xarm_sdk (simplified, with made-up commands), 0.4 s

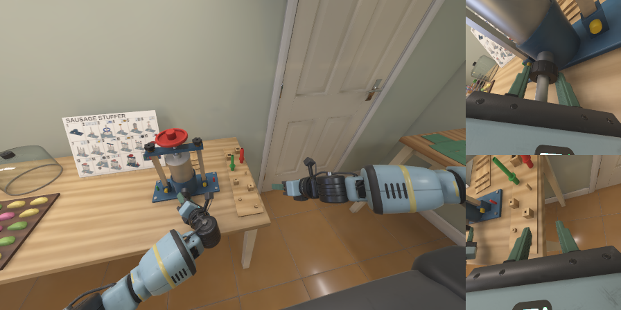R 525 -283 873, 67 28 -69, 14 -96 -26, 44. L 584 98 816, 87 41 -28, 0 -56 -83, 45. Base. Head -12 40. Camera 177 -18 1364, 75 -16 -64, -21 -98 0
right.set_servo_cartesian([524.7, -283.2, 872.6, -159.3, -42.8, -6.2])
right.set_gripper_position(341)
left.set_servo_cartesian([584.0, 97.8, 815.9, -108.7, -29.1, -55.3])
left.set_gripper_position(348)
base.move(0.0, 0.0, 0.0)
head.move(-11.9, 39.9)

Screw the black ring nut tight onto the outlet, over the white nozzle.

right.set_servo_cartesian([524.7, -283.1, 872.8, -159.3, -42.8, -6.2])
left.set_servo_cartesian([584.0, 97.5, 814.3, -104.6, -23.3, -57.1])
left.set_gripper_position(286)
base.move(-0.1, 0.0, 0.0)
head.move(-12.0, 39.9)
